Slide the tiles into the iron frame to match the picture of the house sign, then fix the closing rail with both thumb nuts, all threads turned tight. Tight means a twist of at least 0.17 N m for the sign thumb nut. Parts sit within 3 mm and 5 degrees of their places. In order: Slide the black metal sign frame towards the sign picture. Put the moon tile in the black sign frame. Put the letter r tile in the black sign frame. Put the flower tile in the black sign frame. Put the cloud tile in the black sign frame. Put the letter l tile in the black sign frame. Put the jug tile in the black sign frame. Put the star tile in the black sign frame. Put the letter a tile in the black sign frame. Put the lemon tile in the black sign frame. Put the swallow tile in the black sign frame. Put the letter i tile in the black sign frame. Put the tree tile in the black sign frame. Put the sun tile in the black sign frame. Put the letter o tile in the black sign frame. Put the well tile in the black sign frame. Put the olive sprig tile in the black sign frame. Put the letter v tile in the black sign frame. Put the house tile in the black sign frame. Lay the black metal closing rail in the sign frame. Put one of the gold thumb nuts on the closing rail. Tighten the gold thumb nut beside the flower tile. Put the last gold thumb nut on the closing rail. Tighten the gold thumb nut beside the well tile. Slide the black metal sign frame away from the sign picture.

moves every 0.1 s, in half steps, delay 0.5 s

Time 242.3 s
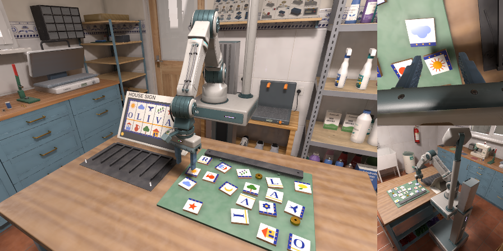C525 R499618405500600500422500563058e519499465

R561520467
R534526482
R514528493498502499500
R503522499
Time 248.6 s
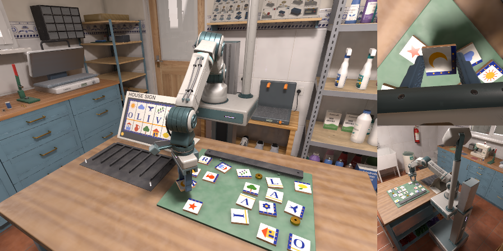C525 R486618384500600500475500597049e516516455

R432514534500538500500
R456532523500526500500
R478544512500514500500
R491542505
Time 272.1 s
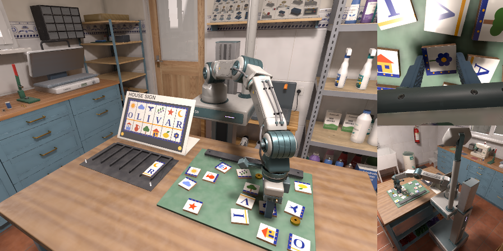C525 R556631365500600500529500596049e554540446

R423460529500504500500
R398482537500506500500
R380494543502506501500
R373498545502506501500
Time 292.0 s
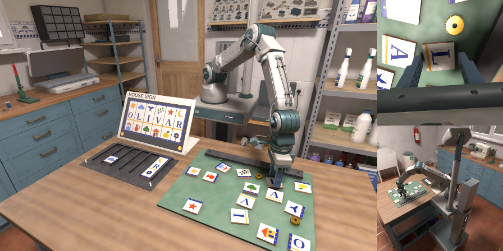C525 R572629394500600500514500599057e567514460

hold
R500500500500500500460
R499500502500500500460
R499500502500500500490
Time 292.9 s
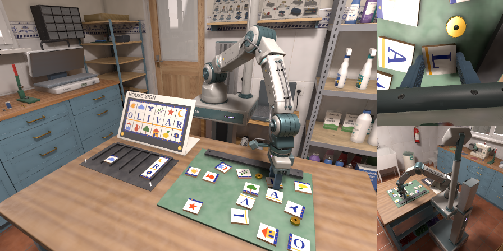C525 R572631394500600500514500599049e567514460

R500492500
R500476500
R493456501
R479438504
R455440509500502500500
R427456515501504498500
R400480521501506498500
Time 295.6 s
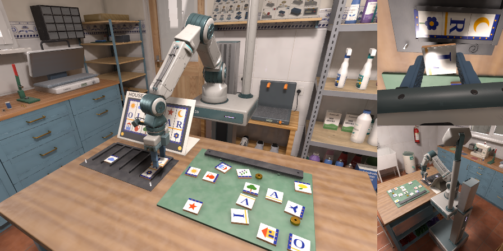C525 R461618415500600500535500594049e506504466

R370500526500508500500
R374502526500506500500
R386504524500506500500
R412514520
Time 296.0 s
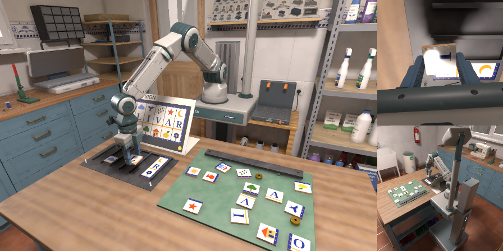C525 R434618420500600500540500592049e491512468

R440532514499504502500
R469542507
R488540502
R498528499
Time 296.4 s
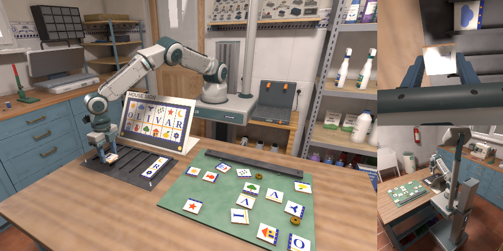C525 R409618425500600501544499590049e476526471

R500520500
R500510500
hold
hold
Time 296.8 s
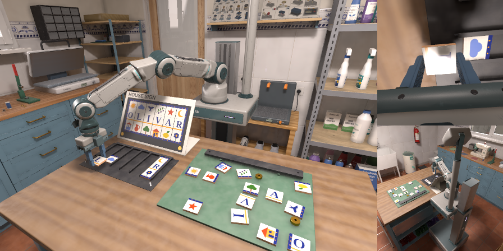C525 R401626427500600500546500589049e470536473

hold
R500510500
R500518500
R500526500
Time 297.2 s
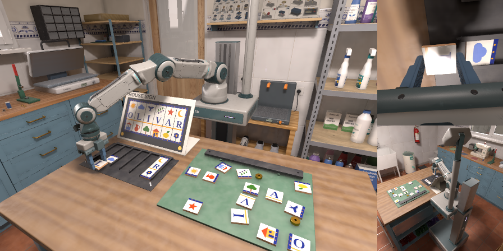C525 R401628427500600500546500589049e469538473

R500522500
R503514508
R508504516498500499500
R516502528
R521502537
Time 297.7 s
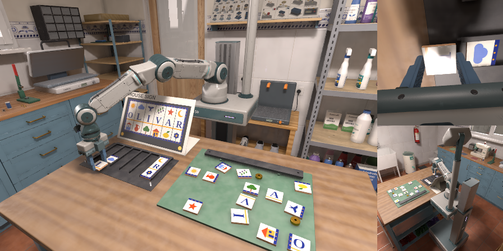C525 R401631427500600500546500589049e469540472

R526502548
R530502554
R527502550
R521502539
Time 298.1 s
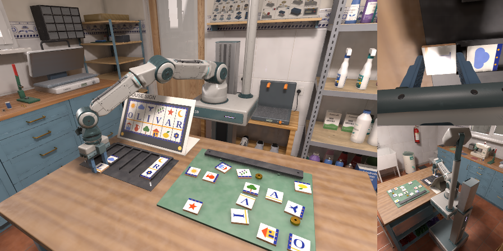C525 R402633429500600500546500589049e469537473

R511502520
R503502508
hold
hold
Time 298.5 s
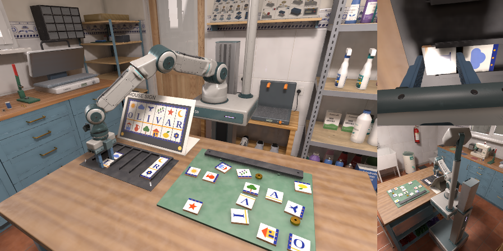C525 R408633439500600499546501589049e472526475

hold
R498502499500500500510
R498502499500500500508
R498500499
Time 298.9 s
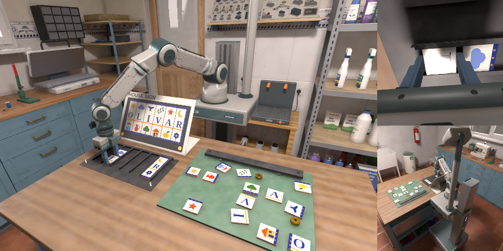C525 R409633442500600500546500589049e472523476

hold
hold
hold
hold
hold
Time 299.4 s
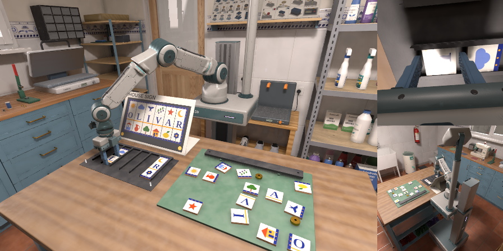C525 R409633442500600500546500589057e472524476

R500490500
R500474500
R505452498500498500500
R513434495500496500500
R533434488500488500500
R556452480500476500500
R582474469500464500500
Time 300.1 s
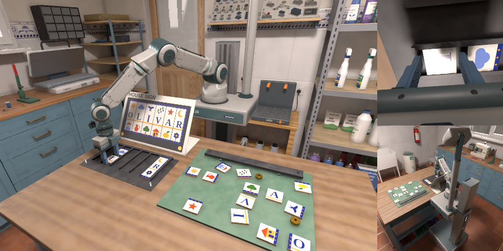C525 R409630442500600500546500589057e473522476

R606490460503454499500
R623498454503448499500
R630500453500446500500
R628500454500446500500
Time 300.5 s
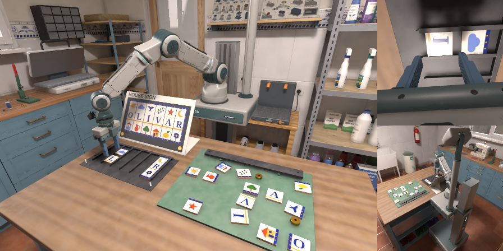C525 R415619440500600499538501593057e478512477

R628500454500446500500
R628500452501446498500
R628500452500444500500
R628500454500444500500
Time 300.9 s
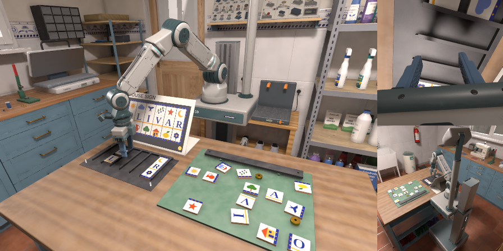C525 R438618431500600500504500600057e490503475

R628500454500446500500
R628498454501446498500
R628500454500446500500
R626500453500446500500
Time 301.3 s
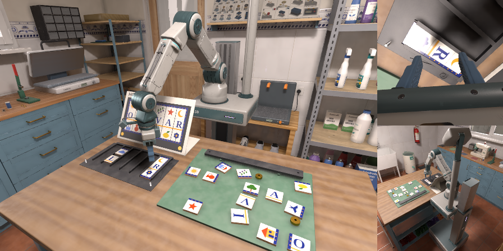C525 R464618422500600500467500594057e501498473

R625500455500448500500
R609504461501454498500
R587512469500464500500
R554522479500476500500
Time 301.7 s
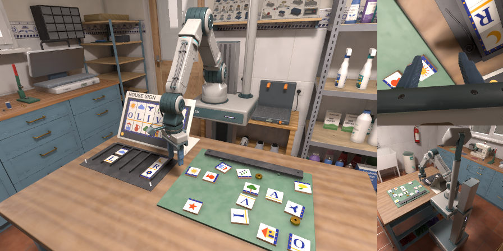C525 R489618413500600500434500575057e512496470

R529528488500488500500
R510528496
R502520501500498500500
R500510500
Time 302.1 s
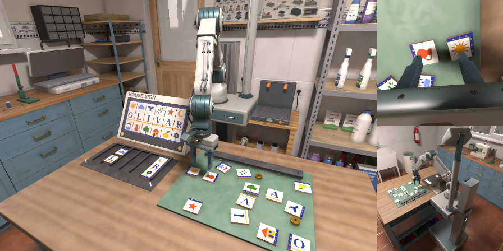C525 R513619405500600500412499548057e521497466

hold
hold
hold
R499510502
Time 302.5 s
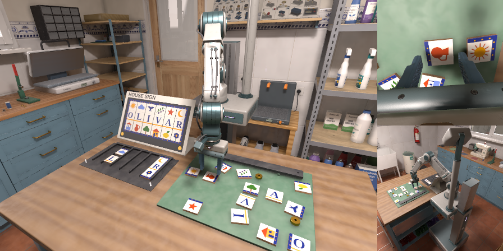C525 R515624404500600501410499544057e523501463

R501520503
R501526503
R502524501
R500520500
R500518500
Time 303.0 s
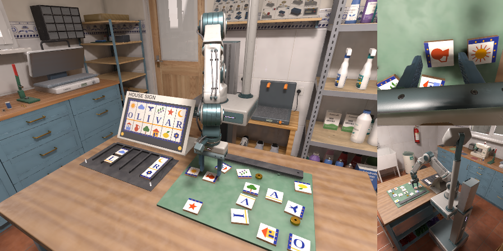C525 R515625404500600500410499544057e523501463

hold
R499504502
hold
hold
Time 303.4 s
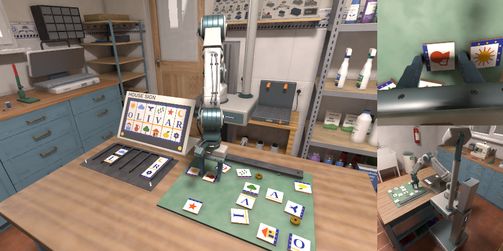C525 R516629404500600500410499544057e523504461

hold
R500500500498500499460
R500500500498500499460
R500500500500500500460
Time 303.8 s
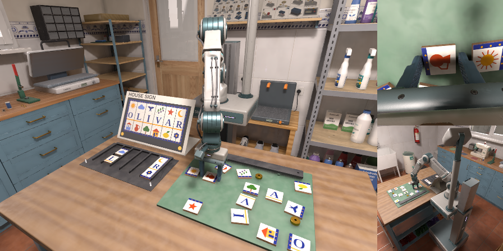C525 R516631405500600500410499544057e523505460

R500498500500500500490
R500498500500500500490
R500500500500500500490
hold
hold
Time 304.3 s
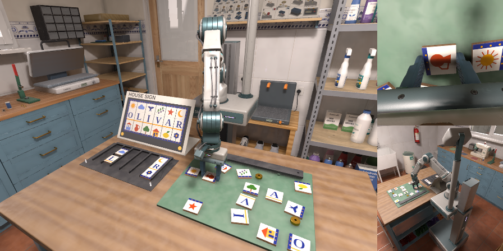C525 R516631405500600500410500544049e522505460

R500490500
R500476500
R495456502500502500500
R483438504500506500500
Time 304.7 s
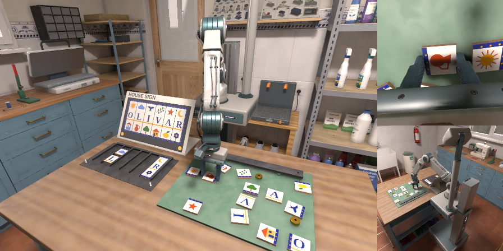C525 R516631405500600500410500544049e522505460

R460440507500516500500
R436458514501526498500
R409480521501536498500
R387492522500544500500
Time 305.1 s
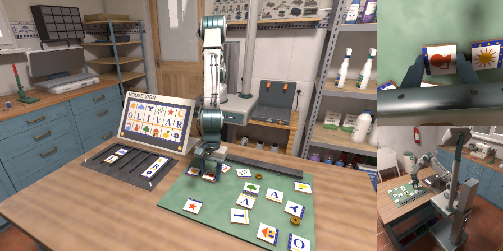C525 R515625405500600500411500545049e523502462

R374498526500550500500
R370500526500552500500
R369500528500550500500
R369500528500550500500
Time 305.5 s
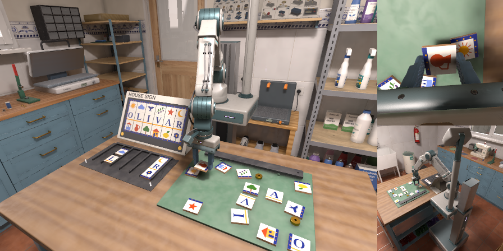C525 R501618407500600500421500562049e518497467

R369502528500552500500
R370500526499552502500
R372500527499552502500
R369498528500550500500
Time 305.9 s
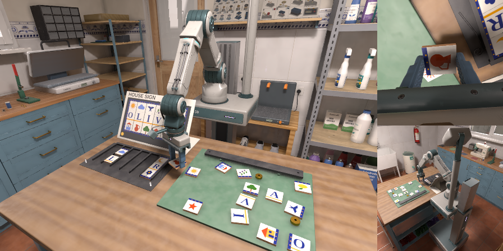C525 R475618412500600500448500585049e508499469

R369500528500550500500
R369500528500552500500
R372500527499552502500
R370500526500550500500
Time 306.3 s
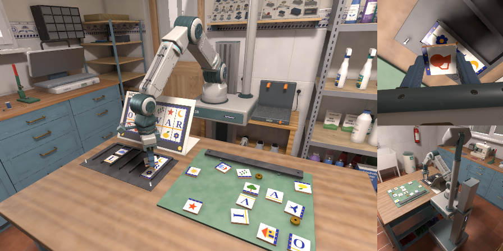C525 R449618417500600500482500598049e497505469

R379502525500546500500
R393506523500542500500
R421516517499532502500
R450532512499520502500
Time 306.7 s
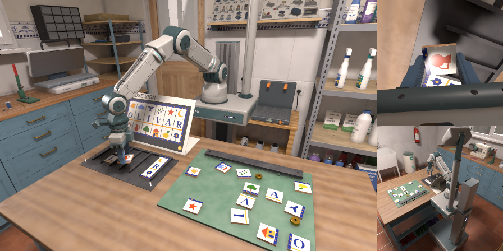C525 R423618422500600500518500598049e484515470

R474542504499510502500
R488540502
R498530499500502500500
R500520500
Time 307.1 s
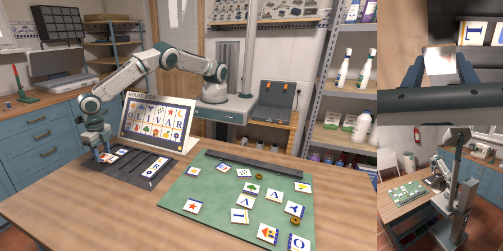C525 R404619426500600500541499591049e472530473

R500510500
hold
hold
hold
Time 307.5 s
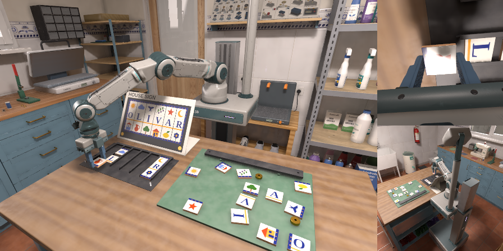C525 R401627427500600500546500589049e469537473

R500508500
R500518500
R500526500
R502524501
R506514507
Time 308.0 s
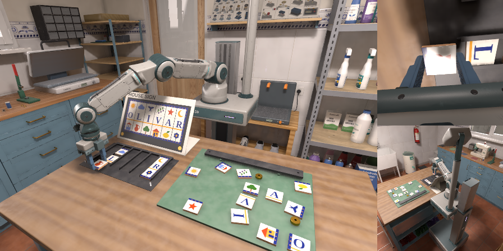C525 R401628427500600500546500589049e469538473

R509504515
R515500526
R517500533
R518500536
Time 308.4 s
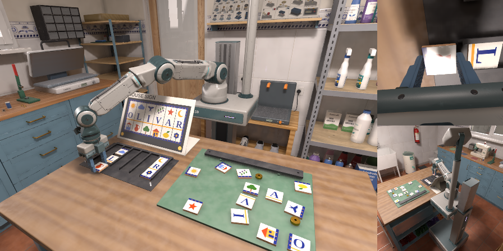C525 R401632427500600500546500589049e468541472

R516500530
R509500519
hold
hold
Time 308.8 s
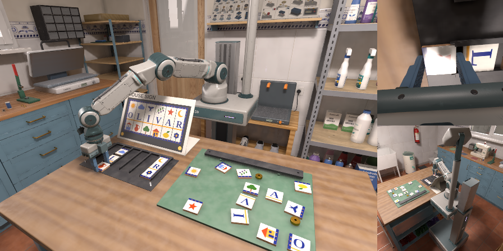C525 R403633431500600500546500589049e470535473

hold
R500502500500500500510
R500502500500500500508
hold
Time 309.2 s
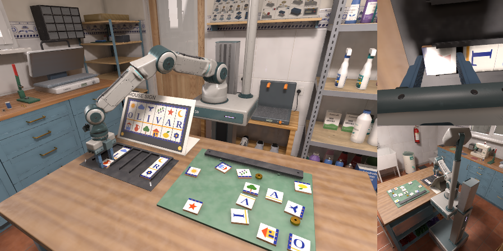C525 R405633435500600500546500589049e471530474

hold
hold
hold
hold
hold
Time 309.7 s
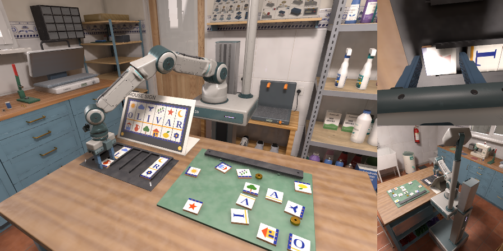C525 R405633435500600500546500589059e471530474

R500498500503500497500
R500494500511500494500
R500492500516500492500
R502492501519500491500
R505494509514500493500
R508496516508500497500
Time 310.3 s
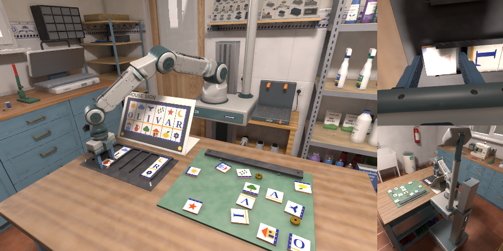C525 R405633435500600500546500589057e471531474

R509496519
R509498519
R507500514
hold
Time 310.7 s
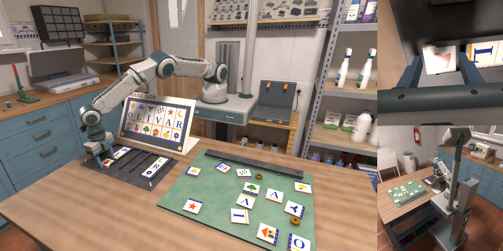C525 R406631436506599512545486588057e470538472

R502500501
hold
hold
R499484497498500499500
